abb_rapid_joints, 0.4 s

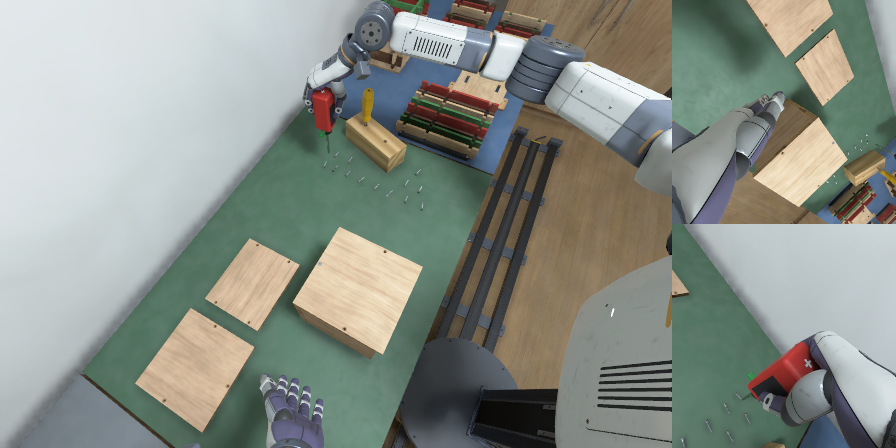R joints 70 45 -62 62 81 -59 -13, 715 -343 216, -1 3 -100, 91 40 1, 34, tips 27 24 124, 19 75 126, 4 70 125, -13 66 122, -27 68 110. L joints 35 71 -39 129 88 -59 135, 447 159 267, 15 -95 -26, -28 -29 91, 31, tips 56 -103 74, 27 -145 95, 4 -154 102, -18 -145 97, -40 -123 85. Torso joints 799. Base. Camera 376 175 773, 26 -40 -88, -87 -49 -3
T_ROB_R: MoveAbsJ [70.5,45.3,-61.6,62.0,81.0,-59.5,-13.1], vmax, fine, tool0;
T_ROB_R: g_MoveTo 33.6;
T_ROB_R: Set_thumb [27.0,23.5,123.8];
T_ROB_R: Set_index [19.1,74.7,125.7];
T_ROB_R: Set_middle [3.8,69.5,124.6];
T_ROB_R: Set_ring [-12.5,65.9,121.7];
T_ROB_R: Set_little [-27.1,67.8,109.6];
T_ROB_L: MoveAbsJ [35.3,71.1,-38.6,129.0,87.9,-59.1,134.8], vmax, fine, tool0;
T_ROB_L: g_MoveTo 31.0;
T_ROB_L: Set_thumb [55.8,-103.4,74.3];
T_ROB_L: Set_index [26.6,-145.2,95.1];
T_ROB_L: Set_middle [4.3,-153.5,101.9];
T_ROB_L: Set_ring [-17.6,-145.1,97.4];
T_ROB_L: Set_little [-40.3,-122.9,84.7];
Set_torso [798.5];
Set_base [0.0,0.0,0.0];

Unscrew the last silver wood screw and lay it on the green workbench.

T_ROB_R: MoveAbsJ [71.7,48.3,-62.2,79.0,75.7,-63.6,3.3], vmax, fine, tool0;
T_ROB_R: g_MoveTo 19.1;
T_ROB_R: Set_thumb [25.9,61.6,108.0];
T_ROB_R: Set_index [20.0,48.9,118.4];
T_ROB_R: Set_middle [4.4,59.1,121.0];
T_ROB_R: Set_little [-27.0,67.8,109.6];
T_ROB_L: MoveAbsJ [35.1,71.3,-38.5,129.1,88.0,-58.9,134.7], vmax, fine, tool0;
T_ROB_L: g_MoveTo 30.8;
T_ROB_L: Set_thumb [56.3,-103.5,74.6];
T_ROB_L: Set_index [27.0,-144.8,95.8];
T_ROB_L: Set_middle [4.0,-152.8,102.6];
T_ROB_L: Set_ring [-17.6,-145.1,97.5];
T_ROB_L: Set_little [-40.4,-123.5,84.2];
Set_base [0.0,-0.1,0.0];
